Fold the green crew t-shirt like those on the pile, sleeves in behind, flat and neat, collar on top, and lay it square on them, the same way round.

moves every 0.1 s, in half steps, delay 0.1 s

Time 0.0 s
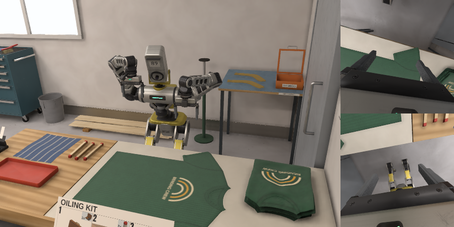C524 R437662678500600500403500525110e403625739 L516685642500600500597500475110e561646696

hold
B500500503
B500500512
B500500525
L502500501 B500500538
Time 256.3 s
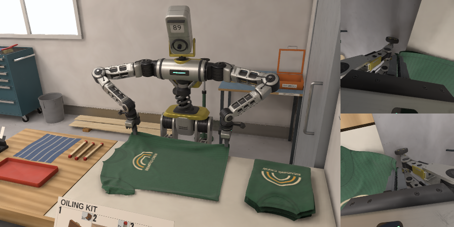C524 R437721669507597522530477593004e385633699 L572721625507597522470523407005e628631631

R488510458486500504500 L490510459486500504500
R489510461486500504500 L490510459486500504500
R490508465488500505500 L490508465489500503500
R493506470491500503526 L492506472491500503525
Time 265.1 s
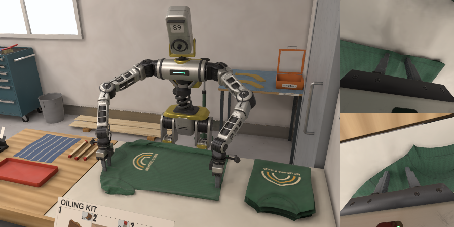C524 R405735597500600500527500596043e403645659 L551735555500600500473500404043e590643604

hold
R500508500
hold
R500510500 L500508500
hold
hold
hold
R500508500
hold
R500510500
hold
hold
hold
hold
R500508500
hold
R500510500
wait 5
R500508500
hold
R500510500
hold
hold
R500510500500500500493 L500510500500500500493
L500508500
hold
R500508500 L500508500500500500497
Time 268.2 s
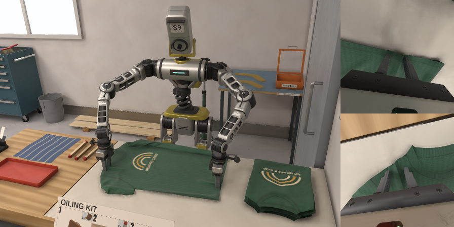C524 R405735597500600500527501596036e403645659 L551735555500600499473499404037e590643604

hold
hold
R500510500500500500493 L500510500500500500495
L500508500
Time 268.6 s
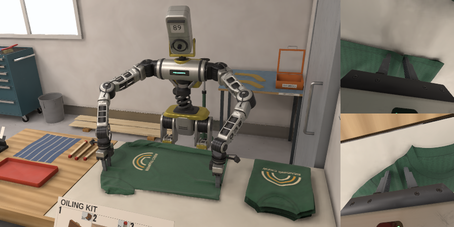C524 R405735597500600500527500596036e403645659 L551735555500600499474499404034e590643604

R500508500
hold
R500508500502500501493 L500508500502500501493
hold
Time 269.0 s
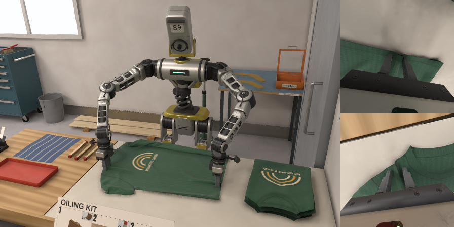C524 R405735597500600500527501596030e403645659 L551735555500600499474499404029e590643604

R500510500500500500497
hold
R501508503
hold
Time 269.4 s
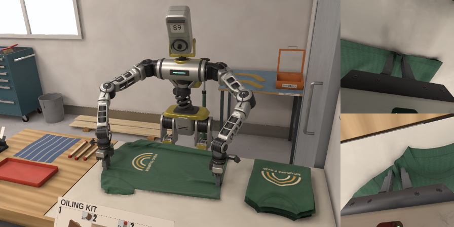C524 R405735596500600500528500596020e404645659 L551735555500600500474500404022e590644604

hold
hold
R499508502500500500503
hold
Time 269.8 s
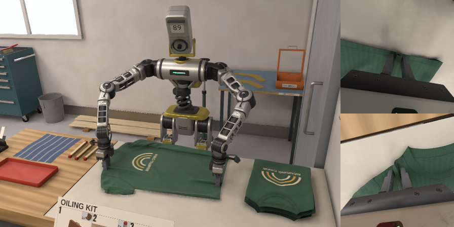C524 R405735597499600499528501596021e403645659 L551735555500600500474500404022e590644604

R499510502502500501497
hold
hold
hold
R499508502
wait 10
R499510502
hold
R499508502
hold
hold
hold
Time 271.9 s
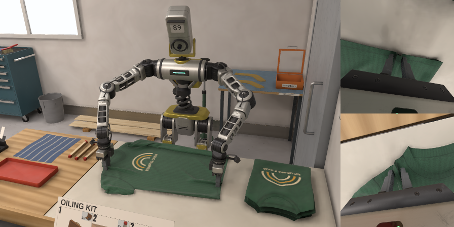C524 R405735597499600500528500596021e404645659 L551735555500600500474500404022e590644604

hold
hold
hold
hold
hold
hold
hold
hold
R499510502
hold
R499508502
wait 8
R499510502500498500494 L500508500501502498492
hold
R499508502 L500508500500500500500
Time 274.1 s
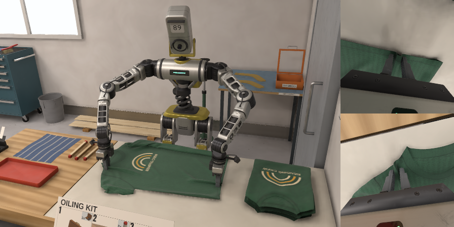C524 R405735597499600499527501596015e403645659 L551735555500600500473500404015e590644604

L501508503500500500497
R499508502502500501493 L501510503500500500493
R499508502502500501492 L501508503500500500494
hold
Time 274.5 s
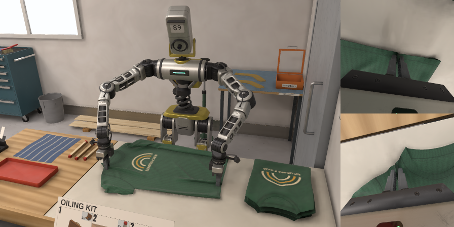C524 R405735597499600500527500596006e403645659 L551735555500600499473499404006e590643604

L502510501
hold
hold
L502508501503500499490
hold
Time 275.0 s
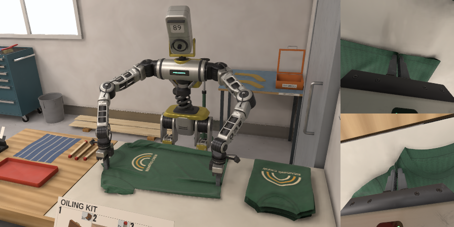C524 R405735597499600500527500596006e404645659 L551735555500600499473499404004e590643604

L501510503
R499506502 L501510503500500500500
hold
R500508500
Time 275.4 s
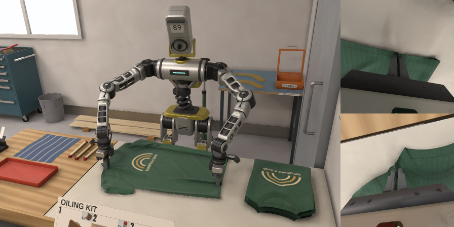C524 R405735597499600500527500596006e403645659 L551735555500600500474500404004e590644604

hold
L501508503
hold
L501510503
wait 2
R501506503
hold
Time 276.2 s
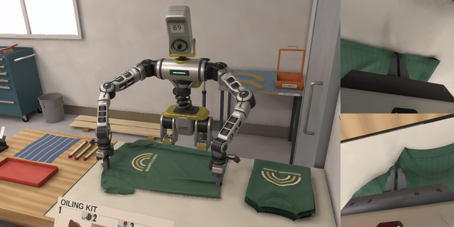C524 R405735596499600500527500596006e404645659 L551735555500600500474499404004e590644604

R500508500
hold
L501508503
hold
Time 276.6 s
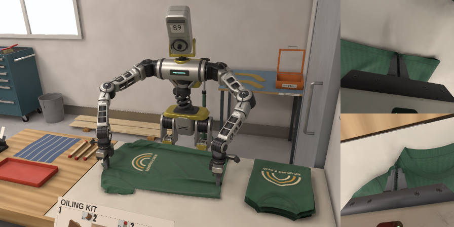C524 R405735597499600500527500596006e404645659 L551735555500600500474500404004e590644604

L502510501
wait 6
L501508503
hold
L501510503
R499506502
hold
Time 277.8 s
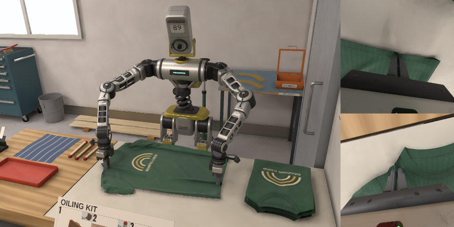C524 R405735597499600500527500596006e404645659 L551735555500600500474500404004e590644604

hold
R500508500
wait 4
R499506502
hold
hold
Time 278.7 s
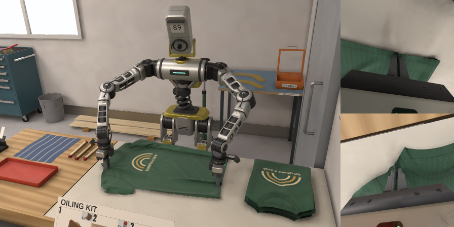C524 R405735597499600500527500596006e404645659 L551735555500600500474499404004e590644604

hold
L501508503
R500508500
hold
L501510503
R499506502
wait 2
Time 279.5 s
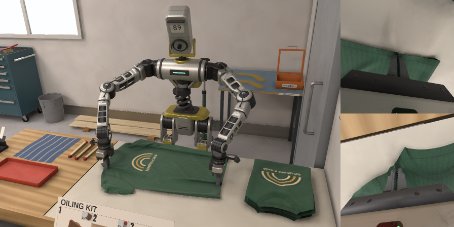C524 R405735597499600500527500596006e404645659 L551735555500600500474499404004e590644604

hold
R500500500500500500500 L501502503500502500500
R500490500 L501494503
R500478500498502499500 L500480500498502499500
R500466500496502501500 L501466498
